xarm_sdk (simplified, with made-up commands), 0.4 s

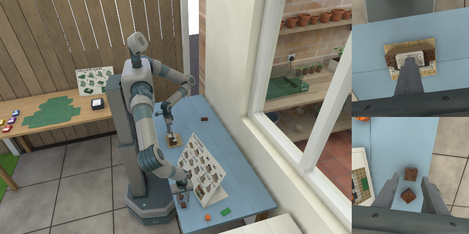R 261 -542 58, 0 0 -100, -99 -15 0, 50. L 207 81 112, 0 0 -100, -17 98 0, 0. Base. Camera 238 -1368 1358, 2 80 -60, 99 -7 -7
right.set_servo_cartesian([260.6, -541.8, 57.8, -179.9, 0.0, -81.5])
right.set_gripper_position(331)
left.set_servo_cartesian([206.6, 80.9, 112.4, 179.7, 0.1, -170.0])
left.set_gripper_position(0)
base.move(0.0, 0.0, 0.0)

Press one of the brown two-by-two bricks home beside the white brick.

left.set_servo_cartesian([205.8, 81.0, 93.6, 179.8, 0.1, -170.0])
left.set_gripper_position(3)
